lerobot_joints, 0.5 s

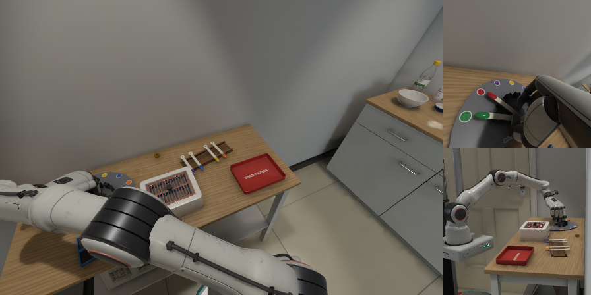R joints -73 53 57 -69 95 79, 415 634 21, 5 -2 -100, 91 -41 6, 0, tips 25 51 154, 26 81 157, 9 64 89, -15 60 80, -31 59 72. Torso joints 362. Base. Camera 22 155 671, 70 -4 -71, -6 -100 0
{"j1.pos": -72.6, "j2.pos": 52.6, "j3.pos": 57.0, "j4.pos": -69.5, "j5.pos": 94.9, "j6.pos": 79.4, "grip.pos": 0, "thumb_x.pos": 24.5, "thumb_y.pos": 51.0, "thumb_z.pos": 154.3, "index_x.pos": 26.4, "index_y.pos": 81.0, "index_z.pos": 156.8, "middle_x.pos": 9.3, "middle_y.pos": 63.9, "middle_z.pos": 89.2, "ring_x.pos": -14.5, "ring_y.pos": 60.5, "ring_z.pos": 79.6, "little_x.pos": -31.3, "little_y.pos": 59.4, "little_z.pos": 72.2, "t1.pos": 362.0, "forward.pos": 0.0, "left.pos": 0.0, "turn_left.pos": 0.0}

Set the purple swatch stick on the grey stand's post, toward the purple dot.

{"j1.pos": -72.7, "j2.pos": 52.5, "j3.pos": 57.0, "j4.pos": -69.5, "j5.pos": 94.9, "j6.pos": 79.4, "grip.pos": 3, "thumb_x.pos": 24.6, "thumb_y.pos": 48.4, "thumb_z.pos": 154.4, "index_x.pos": 25.8, "index_y.pos": 83.6, "index_z.pos": 156.7, "middle_x.pos": 9.3, "middle_y.pos": 62.9, "middle_z.pos": 91.2, "ring_x.pos": -14.5, "ring_y.pos": 59.5, "ring_z.pos": 81.6, "little_x.pos": -31.3, "little_y.pos": 58.4, "little_z.pos": 74.2, "t1.pos": 362.0, "forward.pos": -0.1, "left.pos": 0.1, "turn_left.pos": 0.0}
